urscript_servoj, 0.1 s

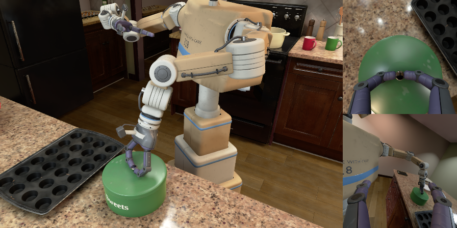R joints 58 41 -30 107 -61 46 140, 320 -80 361, -29 95 -7, 91 30 30, 126, tips 0 -74 146, 0 74 147. L joints 100 51 -108 85 -64 -8 -137, 518 417 89, 37 6 -93, 16 -99 0, 13, tips 0 15 129, 0 -14 130. Torso joints 581. Camera 670 999 616, -37 -79 -49, -91 42 0
servoj([1.0154, 0.7123, -0.5243, 1.8756, -1.0727, 0.7974, 2.4415]) # right
rq_move(0) # right
set_thumb([0.000, -0.074, 0.146]) # right
set_index([0.000, 0.074, 0.147]) # right
servoj([1.7530, 0.8838, -1.8926, 1.4822, -1.1146, -0.1380, -2.3887]) # left
rq_move(229) # left
set_thumb([0.000, 0.015, 0.129]) # left
set_index([0.000, -0.014, 0.130]) # left
set_torso([0.581])

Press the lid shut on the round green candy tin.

servoj([1.7323, 0.9034, -1.8956, 1.5248, -1.0747, -0.1931, -2.3782]) # left
rq_move(255) # left
set_thumb([0.000, 0.002, 0.122]) # left
set_index([0.000, 0.006, 0.118]) # left
